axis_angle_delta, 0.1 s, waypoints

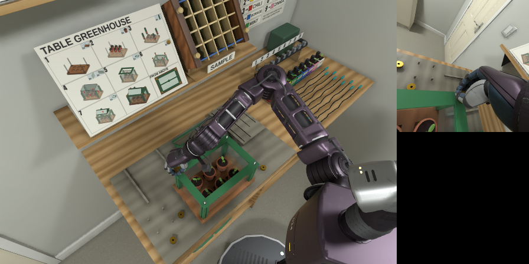R 503 -109 173, 0 0 -100, 91 42 0, 3, tips 18 36 101, 20 48 104, 5 55 106, -8 36 47, -18 35 43. Base. Camera 314 242 926, 19 -57 -80, -94 -33 2

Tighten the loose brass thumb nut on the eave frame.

position: -0.1 -0.3 0.0; rotation: -0.91 -0.04 0.41 0.6; gripper: 3.8; thumb: -1.0 -2.6 0.2; index: 0.0 1.4 0.1; middle: 0.0 0.9 -0.1; ring: 0.0 0.0 0.3; little: 0.0 -0.1 0.2
base: 0.0 0.0 0.0
